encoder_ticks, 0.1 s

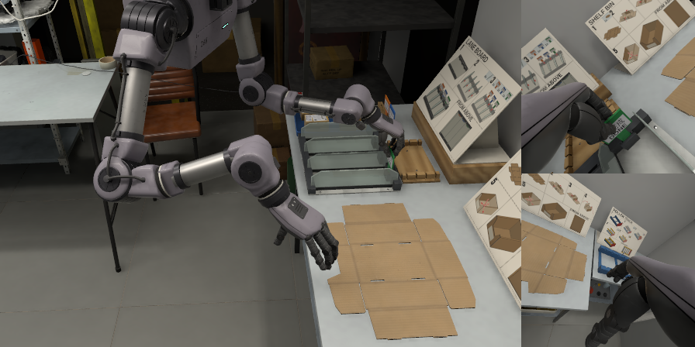R joints -2 40 120 31 -75 19, 468 -407 270, 0 0 -100, 100 0 0, 96, tips 15 -12 123, 26 105 124, 5 106 125, -16 106 122, -40 102 103. L joints 7 -4 84 -17 -49 18, 544 267 97, 10 2 -99, -97 -23 -11, 0, tips 15 -42 124, 21 -55 125, 5 -53 125, -11 -50 122, -29 -50 109. Torso joints 612. Base. Camera 685 -1134 1016, -32 74 -59, 93 38 -2
2024,2506,3413,2403,1189,2269,96,15,-12,123,26,105,124,5,106,125,-16,106,122,-40,102,103,2123,1998,3007,1860,1487,2255,0,15,-42,124,21,-55,125,5,-53,125,-11,-50,122,-29,-50,109,612,0,0,2048

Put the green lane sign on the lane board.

2024,2506,3413,2403,1189,2269,96,15,-12,123,26,105,124,5,106,125,-16,106,122,-40,102,103,2123,1999,2996,1858,1498,2259,0,21,-81,100,19,-31,112,5,-40,118,-10,-43,118,-29,-50,109,612,0,0,2048
